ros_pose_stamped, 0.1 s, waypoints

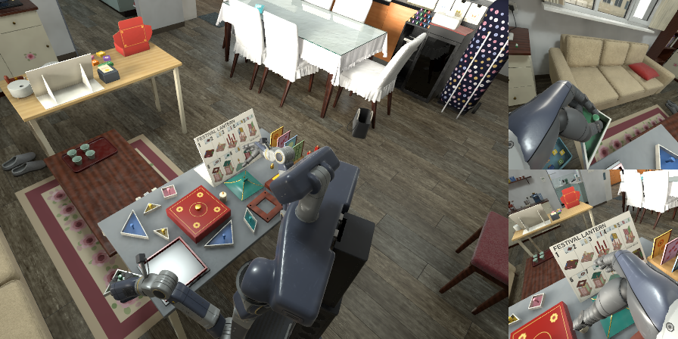R 419 -404 309, 69 33 -64, 43 -90 -1, 96, tips 15 -12 123, 21 106 124, 4 106 125, -13 107 122, -28 104 102. L 568 298 246, 67 -39 -63, -50 -87 1, 2, tips 15 -34 124, 17 -57 126, 7 -45 63, -10 -43 56, -22 -42 51. Base. Camera -6 542 1315, 25 -64 -73, -91 -42 5
right_pose: {position: {x: 0.4187, y: -0.4043, z: 0.3094}, orientation: {x: -0.885, y: -0.197, z: -0.411, w: 0.095}}
right_gripper: {position: 0.0960}
right_thumb: {thumb_x: 0.0150, thumb_y: -0.0121, thumb_z: 0.1231}
right_index: {index_x: 0.0211, index_y: 0.1057, index_z: 0.1242}
right_middle: {middle_x: 0.0040, middle_y: 0.1063, middle_z: 0.1253}
right_ring: {ring_x: -0.0125, ring_y: 0.1067, ring_z: 0.1216}
right_little: {little_x: -0.0282, little_y: 0.1044, little_z: 0.1022}
left_pose: {position: {x: 0.5676, y: 0.2979, z: 0.2461}, orientation: {x: 0.873, y: -0.231, z: 0.414, w: 0.113}}
left_gripper: {position: 0.0023}
left_thumb: {thumb_x: 0.0149, thumb_y: -0.0340, thumb_z: 0.1243}
left_index: {index_x: 0.0166, index_y: -0.0570, index_z: 0.1257}
left_middle: {middle_x: 0.0065, middle_y: -0.0454, middle_z: 0.0631}
left_ring: {ring_x: -0.0102, ring_y: -0.0431, ring_z: 0.0560}
left_little: {little_x: -0.0219, little_y: -0.0417, little_z: 0.0512}
base: {forward: 0.0000, left: 0.0000, turn_left: 0.000}

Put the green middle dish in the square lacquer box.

right_pose: {position: {x: 0.4186, y: -0.4040, z: 0.2895}, orientation: {x: -0.884, y: -0.196, z: -0.413, w: 0.094}}
right_thumb: {thumb_x: 0.0149, thumb_y: -0.0120, thumb_z: 0.1231}
left_pose: {position: {x: 0.5673, y: 0.2983, z: 0.2262}, orientation: {x: 0.873, y: -0.233, z: 0.414, w: 0.109}}
left_gripper: {position: 0.0000}
left_thumb: {thumb_x: 0.0164, thumb_y: -0.0450, thumb_z: 0.1214}
left_index: {index_x: 0.0182, index_y: -0.0452, index_z: 0.1216}
left_middle: {middle_x: 0.0065, middle_y: -0.0454, middle_z: 0.0630}
left_ring: {ring_x: -0.0096, ring_y: -0.0419, ring_z: 0.0561}
left_little: {little_x: -0.0215, little_y: -0.0417, little_z: 0.0512}
base: {forward: 0.0003, left: 0.0006, turn_left: 0.000}
